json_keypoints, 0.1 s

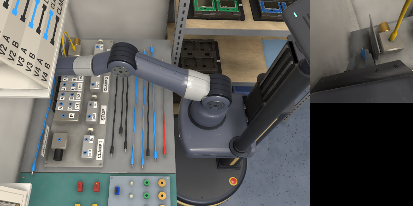R 735 -251 46, 7 -76 -65, -100 -9 0, 23. Base. Camera 327 546 1073, -4 -48 -88, -100 0 4
{"arm": {"points": [726.3, -160.3, 124.0, 755.9, -249.0, 45.8, 713.3, -252.9, 45.8]}, "base": [0.0, 0.0, 0.000]}

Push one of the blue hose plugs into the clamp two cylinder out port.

{"arm": {"points": [728.7, -177.8, 126.8, 753.8, -262.2, 42.5, 711.0, -263.8, 42.3]}}
